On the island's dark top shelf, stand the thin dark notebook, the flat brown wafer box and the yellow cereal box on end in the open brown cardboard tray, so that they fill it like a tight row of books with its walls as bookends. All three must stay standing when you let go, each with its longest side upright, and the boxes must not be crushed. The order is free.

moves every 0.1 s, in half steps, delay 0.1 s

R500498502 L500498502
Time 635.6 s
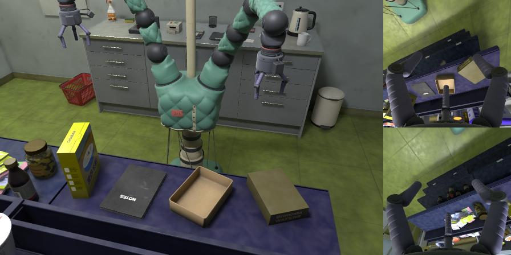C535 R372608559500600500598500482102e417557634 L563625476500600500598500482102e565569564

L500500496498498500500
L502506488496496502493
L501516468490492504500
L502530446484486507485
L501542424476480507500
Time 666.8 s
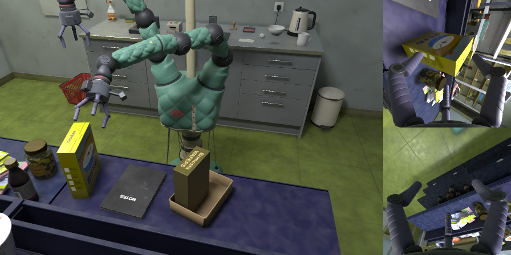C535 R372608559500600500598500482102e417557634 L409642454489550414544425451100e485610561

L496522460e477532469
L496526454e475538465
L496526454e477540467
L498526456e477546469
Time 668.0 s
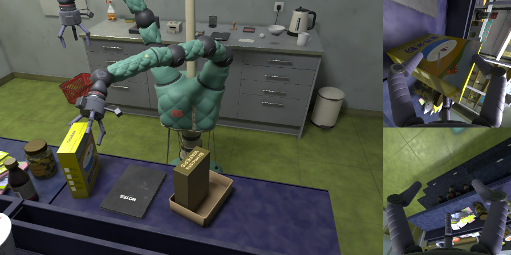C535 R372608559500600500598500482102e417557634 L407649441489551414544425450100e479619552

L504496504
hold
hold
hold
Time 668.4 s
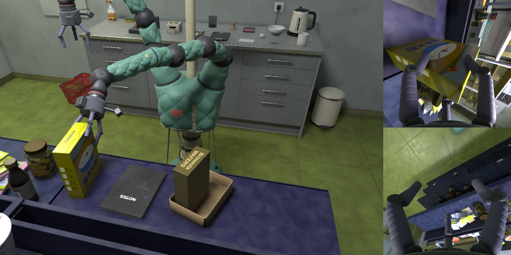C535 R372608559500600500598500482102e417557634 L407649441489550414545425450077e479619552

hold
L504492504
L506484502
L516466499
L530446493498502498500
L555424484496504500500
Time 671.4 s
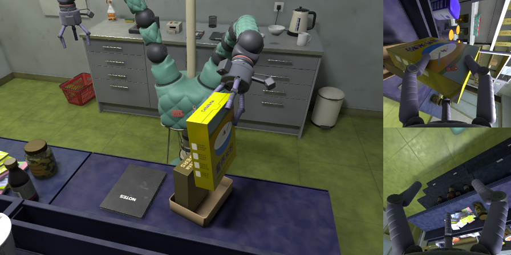C535 R372608559500600500598500482102e417557634 L523610406461549422515420442077e551589541

L529600519506508510500
L511586522506506510500
L501572522504504508500
L495556520502504508500
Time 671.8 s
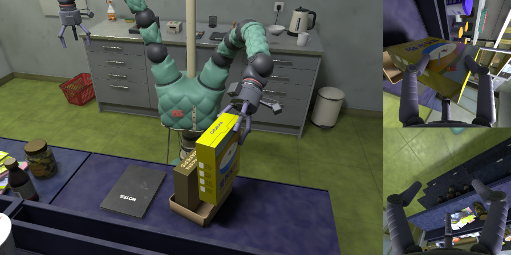C535 R372608559500600500598500482102e417557634 L525625409456550425517423438077e556590542

L495542518502502506500
L495528514502502506500
L498516510
L498508506
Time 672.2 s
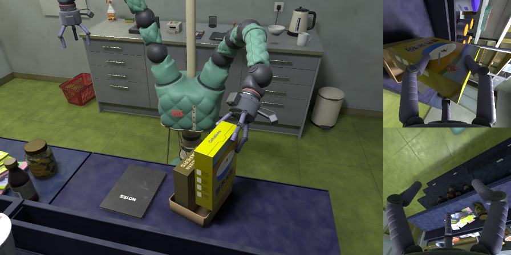C535 R372608559500600500598500482102e417557634 L524631411454550427518425437077e557590543

hold
L500496504
hold
L500492504498502502500
hold
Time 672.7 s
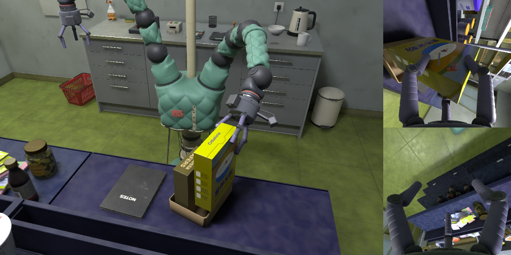C535 R372608559500600500598500482102e417557634 L524631411454551427518425437077e557590542

hold
hold
L500496504
L498498506498500504500
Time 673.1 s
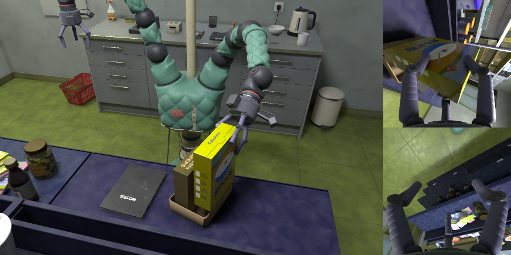C535 R372608559500600500598500482102e417557634 L524632411453550427517425436077e557591542

L496502508
L496504510500502504500
L496504510
L496504508
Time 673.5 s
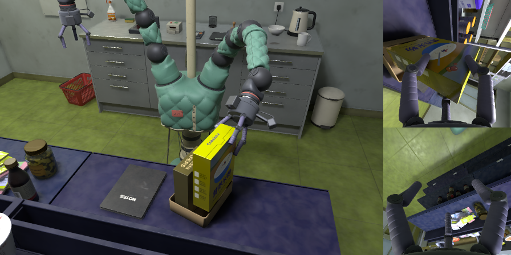C535 R372608559500600500598500482102e417557634 L523633412452551428518426436077e558591543

L496504508498502502500
L496504506
L498506506498502504500
L498506506
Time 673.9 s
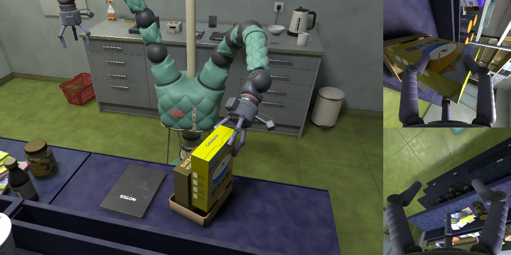C535 R372608559500600500598500482102e417557634 L522636412451550429518426435077e558591543

L500508504
L500506504
L502506504
L500506504
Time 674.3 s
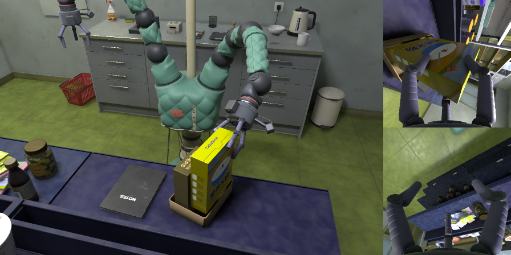C535 R372608559500600500598500482102e417557634 L522638412451550429518426435077e558592542

L500506504
L500506502
L500508502
L502508502
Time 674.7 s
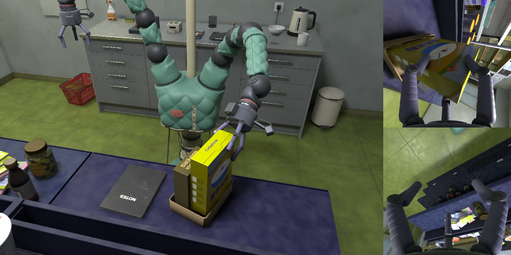C535 R372608559500600500598500482102e417557634 L522640412451550429518426435077e558593542

L502508504
L502506504
L500506504
L500506504
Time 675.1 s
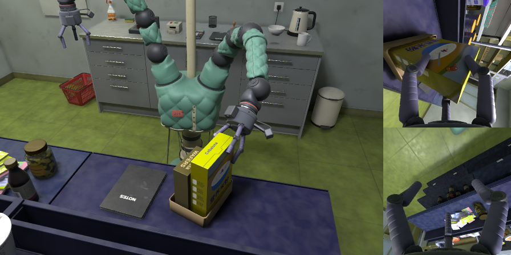C535 R372608559500600500598500482102e417557634 L522642412451550429518426435077e558593542

L500508504
L502508504
L502506502
L502506502
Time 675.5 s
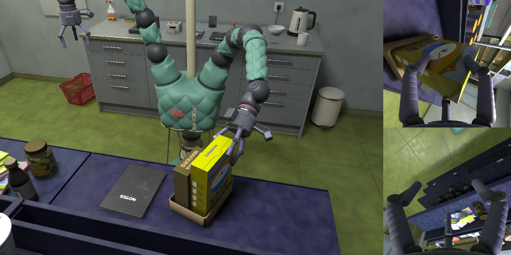C535 R372608559500600500598500482102e417557634 L522645412451550429518426435077e558594541

L500506502
L500508504
L500508504
L502506504
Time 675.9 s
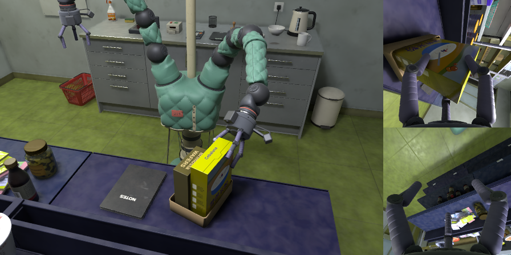C535 R372608559500600500598500482102e417557634 L522647412451550429518426435077e558595541

L502506504
L502506504
L500506504
L500494504
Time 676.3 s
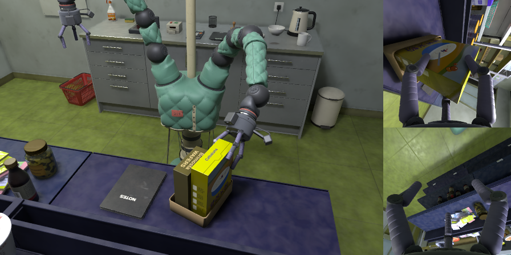C535 R372608559500600500598500482102e417557634 L522648413451550428518425436077e558596541

L500494502
hold
hold
hold
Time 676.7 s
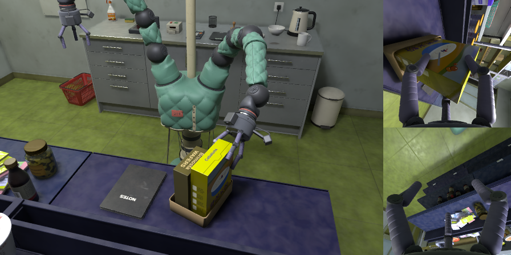C535 R372608559500600500598500482102e417557634 L522648412451550429518426436077e558595541

hold
L500496502500500500515
hold
hold
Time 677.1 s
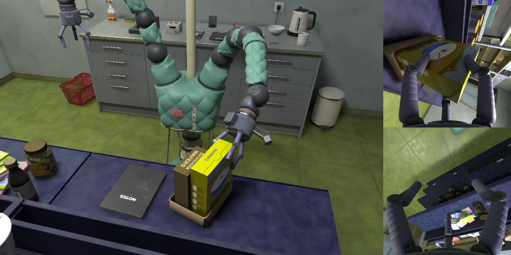C535 R372608559500600500598500482102e417557634 L522648412451550429517426435077e558595541

hold
hold
hold
hold
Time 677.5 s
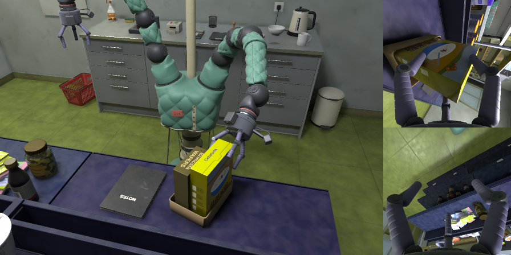C535 R372608559500600500598500482102e417557634 L522648412451550429518426436092e558596541

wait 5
L498498504
hold
hold
hold
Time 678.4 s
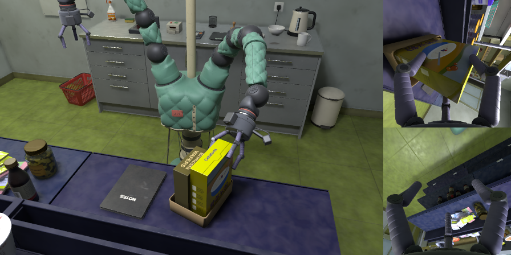C535 R372608559500600500598500482102e417557634 L522648412451550429518426436092e558596541

hold
L504494508
L509488514
L517480525
L523472537
L526464549
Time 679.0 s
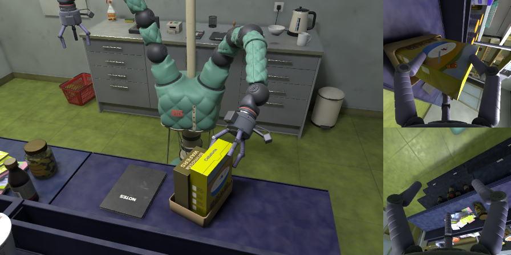C535 R372608559500600500598500482102e417557634 L524646415451550429518426436092e560593544

L522462557500502498497
L500466562500504494500
L472472563498506492492
L434486559496510488500
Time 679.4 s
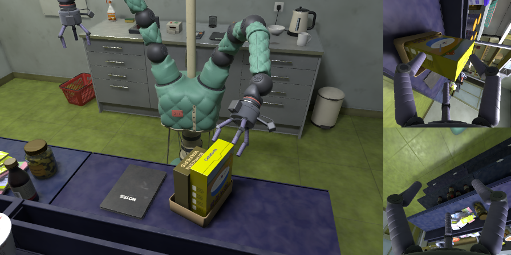C535 R372608559500600500598500482102e417557634 L526641424451550429516425436092e562585552

L406498552493514484488
L387516539493518480500
L377526525493518480495
L372532509491518480500
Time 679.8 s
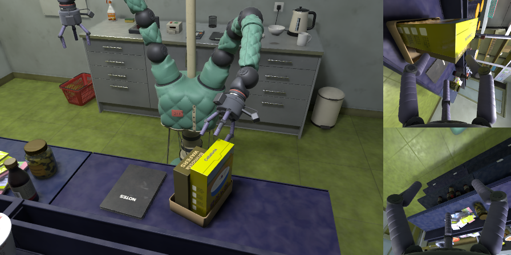C535 R372608559500600500598500482102e417557634 L508642432450553431502422438074e556582554

L372534499491518480496
L371536487489518480500
L373534479489518480500
L375538471489518482497
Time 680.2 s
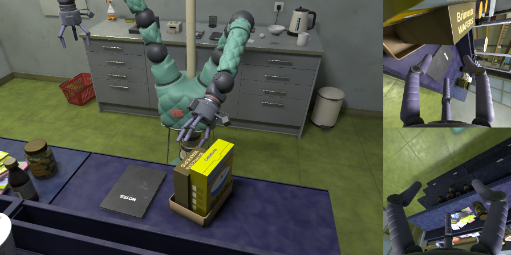C535 R372608559500600500598500482102e417557634 L486649430449555434487419443070e546586548

L381542465487518484500
L386552460487518486500
L394560456487518486500
L400572454490520488500
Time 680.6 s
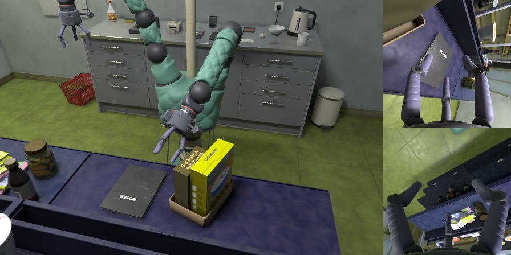C535 R372608559500600500598500482102e417557634 L469656424448556436475418449067e533596539

L408576452490520490500
L420578457490518494500
L432572463492516496500
L451554474492512498500
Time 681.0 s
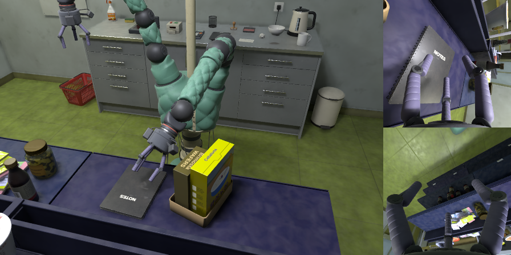C535 R372608559500600500598500482102e417557634 L453669416444556439465417457067e521615531

L467536483494508498500
L486518491
L494506496
hold
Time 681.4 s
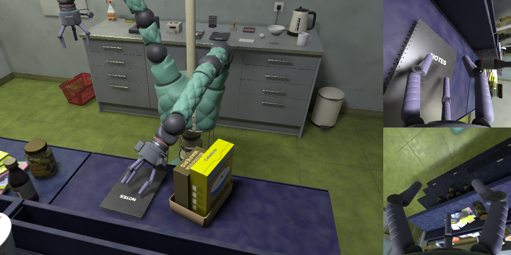C535 R372608559500600500598500482102e417557634 L447675413442555440462416461067e517623528

hold
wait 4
L506496504
hold
hold
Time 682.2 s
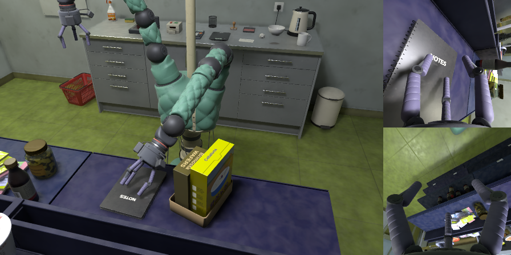C535 R372608559500600500598500482102e417557634 L447676413442555440462416461067e517624528

hold
L504496502
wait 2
L504502504
L504506504500502500500
L502510504
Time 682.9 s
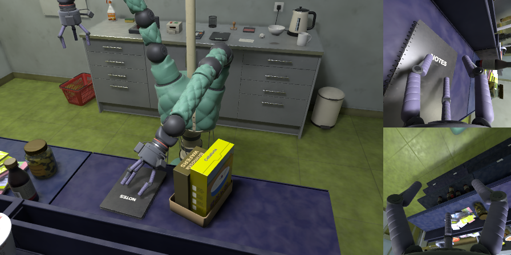C535 R372608559500600500598500482102e417557634 L448676413442555440462416461067e517624528

L502510504
L502508504
hold
hold
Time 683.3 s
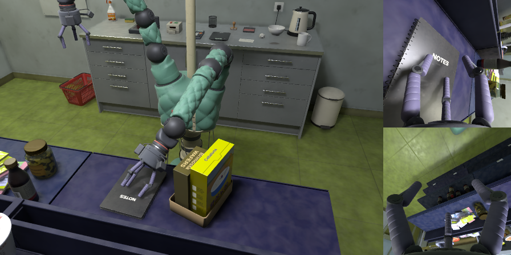C535 R372608559500600500598500482102e417557634 L448678413442555440462416461067e517625528

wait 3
L502500504
hold
hold
L502504504
L502508504
L502514504
L502518504
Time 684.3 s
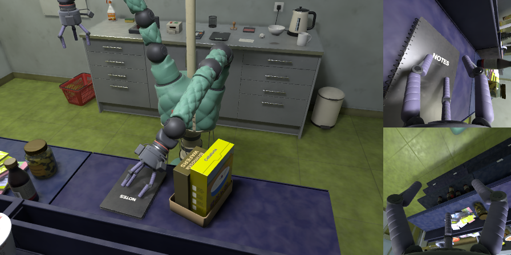C535 R372608559500600500598500482102e417557634 L448678413441554440462416461067e517626528

L502520504
L502522504
L500522506
L496522512
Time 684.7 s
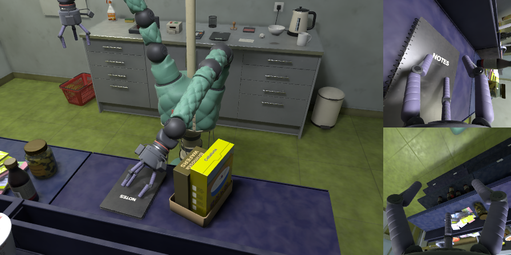C535 R372608559500600500598500482102e417557634 L448678413441554439462416462067e517626528

L491522522
L482522539
L470522555
L461522572
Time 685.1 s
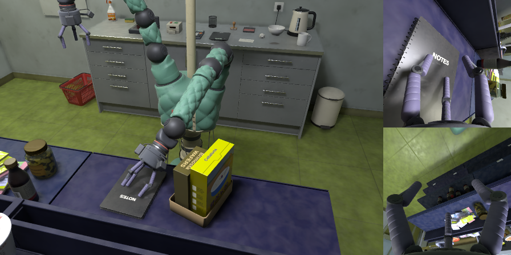C535 R372608559500600500598500482102e417557634 L447678415442553438462415463066e518622530

L455522578
L455522580
L455522580
L455522582
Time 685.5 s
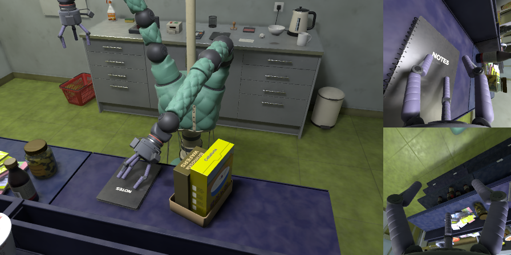C535 R372608559500600500598500482102e417557634 L440678425442553438462415463066e517615535

L455522582
L453522582
L455522582
L455522582
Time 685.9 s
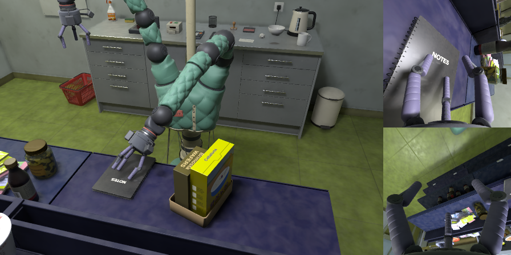C535 R372608559500600500598500482102e417557634 L434678436442553438462415463066e515610540

L457522578
L459522574
L466522561
L474522549
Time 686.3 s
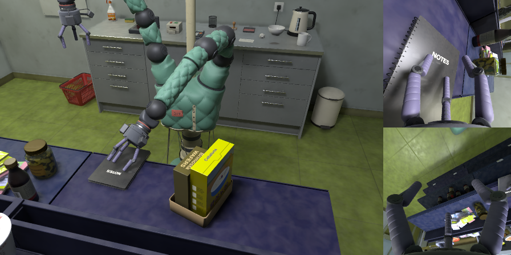C535 R372608559500600500598500482102e417557634 L427678447442553438462415463066e513607545

L483524537
hold
hold
hold
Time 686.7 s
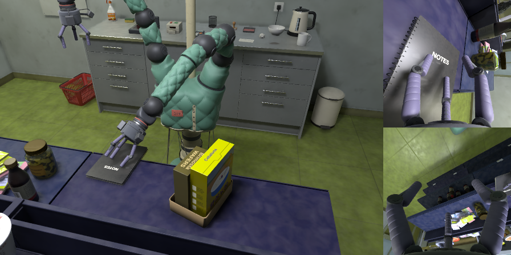C535 R372608559500600500598500482102e417557634 L425678450442553438462415463066e512607546

L497524516508502502500
hold
hold
hold
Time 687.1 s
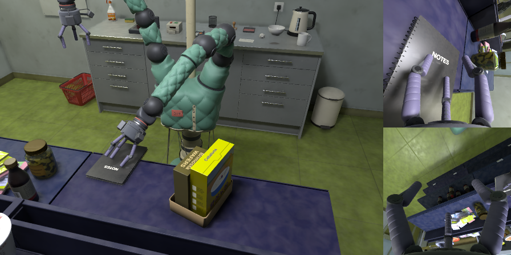C535 R372608559500600500598500482102e417557634 L425678450442553438462415464066e512607547

L495516516508502502508
L495508516
L497492518
L499476520506498506506
L501464528502490510500
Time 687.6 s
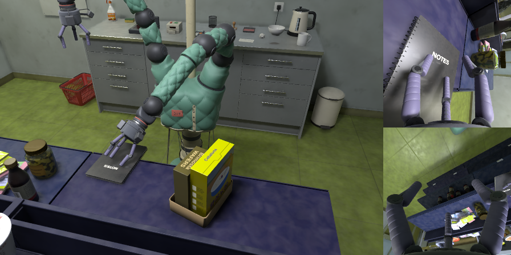C535 R372608559500600500598500482102e417557634 L424678451442554439462416462074e512605547

L504456538499482518496
L504460554495476524500
L503474570493472528494
L503480578491468530500e505516578
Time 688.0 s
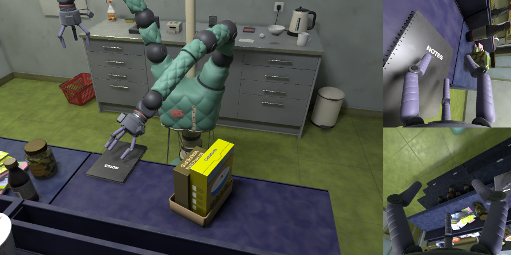C535 R372608559500600500598500482102e417557634 L424672459443546432477412459069e514605557

L503484584491466532497
L505486584491466532500
L505488582491466532500
L503490578491464532500
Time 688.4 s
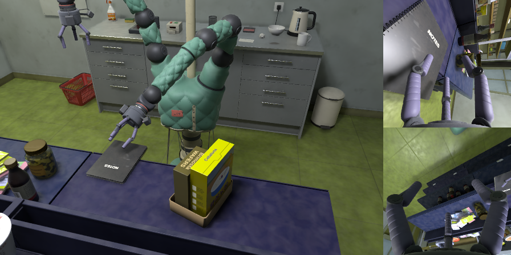C535 R372608559500600500598500482102e417557634 L425670471450534421498408461066e514605569

L501494572491464532495
L501498564491464532500
L498502558491466532500e455518524
L498508550491466532500e447522516
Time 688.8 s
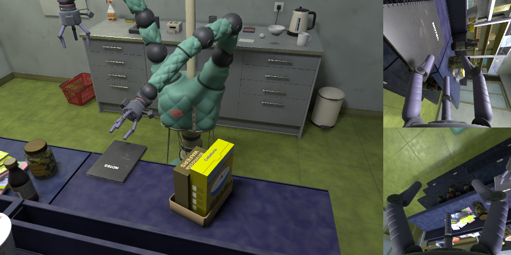C535 R372608559500600500598500482102e417557634 L424669483461522410523408468061e509607575

L496512544491466532496e438532512
L493516536491464532500e437544515
L491520530491464534500
L491524524491464532500
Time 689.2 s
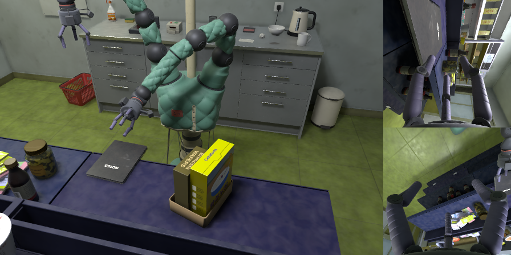C535 R372608559500600500598500482102e417558634 L423672489477512403545413478057e500613578

L491528520491464532500
L491530516491464532500
L488532512491466532500
L486534507491466532500
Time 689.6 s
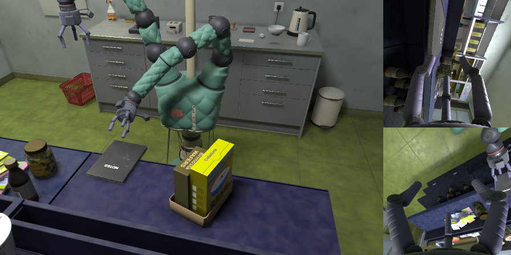C535 R372608559500600500598500482102e417558634 L421678492498504400565424496057e488624579

L484534501491466532500
L484532495491464532500
L484528491491466532500
L482522489491468528500e434576491
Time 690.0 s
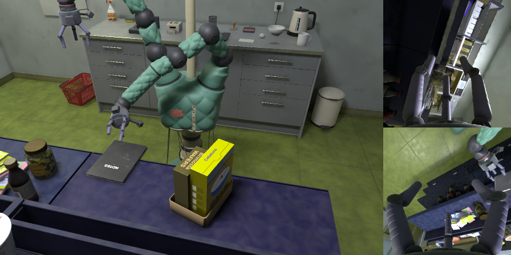C535 R372608559500600500598500482102e417558634 L418683491518501402577438514057e477637579

L484516489493472526500e437560486
L488510490495480520500e449544486
L494506494497486514500e470528491
hold
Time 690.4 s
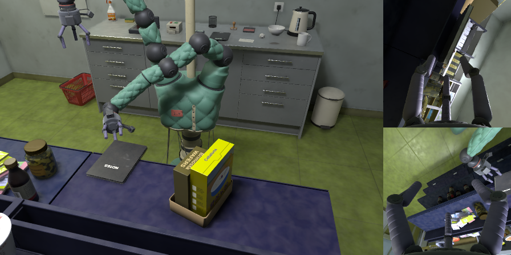C535 R372608559500600500598500482102e417557634 L415686490531500405582449527057e468645577

L500498498e484504491
L502496500
hold
hold
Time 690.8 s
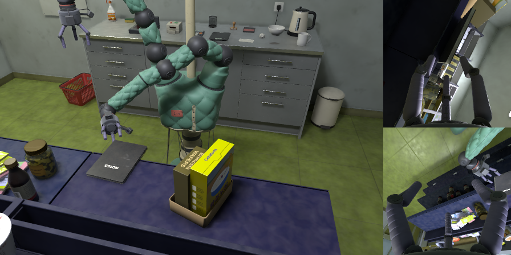C535 R372608559500600500598500482102e417557634 L415686489532500405582450528057e467645576

hold
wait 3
L502494500
hold
hold
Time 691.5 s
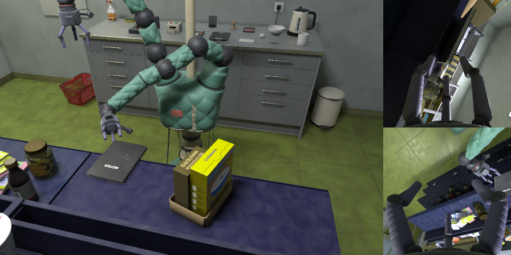C535 R372608559500600500598500482102e417557634 L415686489532500405582450528057e467645576

hold
L504494498498498500500
L506492490
L511492478498496502500
L515490465500496502500
